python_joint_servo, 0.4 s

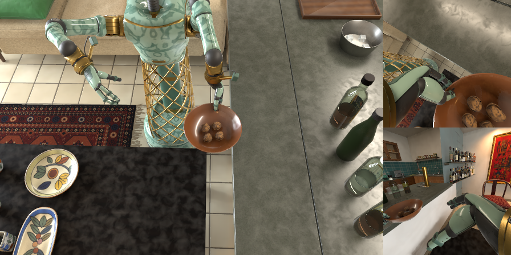R joints 130 50 74 90 128 42 -135, 467 -81 1095, -1 77 -63, 99 10 11, 81, tips 13 -10 103, 18 89 104, 3 90 105. L joints 156 -2 -14 88 8 -59 152, 450 249 975, 71 -9 -70, 68 -20 71, 0, tips 13 -32 104, 19 -44 105, 4 -45 105. Torso joints 586. Camera 1104 210 1905, -52 -4 -85, -4 100 -3
right.servo_j([2.264, 0.872, 1.291, 1.570, 2.233, 0.730, -2.362])
right.gripper.move(0.081)
right.move_thumb(0.013, -0.010, 0.103)
right.move_index(0.018, 0.089, 0.104)
right.move_middle(0.003, 0.090, 0.105)
left.servo_j([2.720, -0.036, -0.253, 1.541, 0.145, -1.035, 2.661])
left.gripper.move(0.000)
left.move_thumb(0.013, -0.032, 0.104)
left.move_index(0.019, -0.044, 0.105)
left.move_middle(0.004, -0.045, 0.105)
torso.move(0.586)

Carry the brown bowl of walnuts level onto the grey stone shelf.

right.servo_j([2.264, 0.872, 1.289, 1.571, 2.231, 0.728, -2.361])
left.servo_j([2.751, 0.049, -0.511, 1.570, 0.182, -1.039, 2.523])
left.move_thumb(0.014, -0.056, 0.092)
left.move_index(0.016, -0.028, 0.096)
left.move_middle(0.004, -0.031, 0.096)
